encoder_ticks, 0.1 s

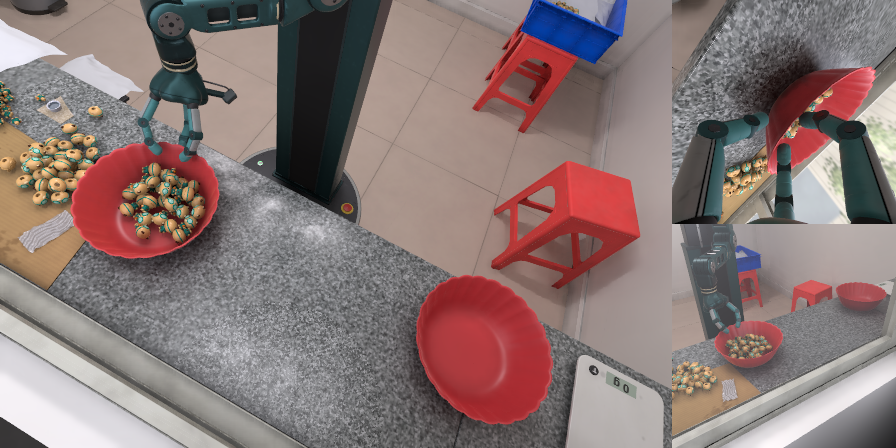R joints 39 -15 105 1 -90 -55, 333 -104 71, 63 18 -76, 73 20 65, 42, tips 0 -30 152, 25 15 152, -25 15 152. Torso joints 780. Camera 638 306 670, -48 -9 -88, -45 88 15
2494,1875,3248,2056,1027,1424,42,0,-30,152,25,15,152,-25,15,152,780

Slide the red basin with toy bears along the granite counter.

2477,1885,3203,2055,1062,1441,43,0,-30,153,26,14,153,-26,14,153,780
